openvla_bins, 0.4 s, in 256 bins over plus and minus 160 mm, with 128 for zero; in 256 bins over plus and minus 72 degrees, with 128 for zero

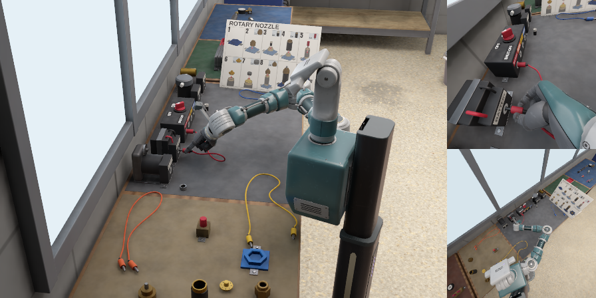R -129 2 2094, -70 65 29, 20 -21 96, 4, tips 16 34 125, 17 60 126, 7 45 62, -10 43 56, -22 42 51. Base. Camera 1128, 0 -86 -52

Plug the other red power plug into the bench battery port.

125 127 127 128 128 128 0 129 132 126 129 125 126 128 128 128 128 128 128 128 128 128 128 128 128
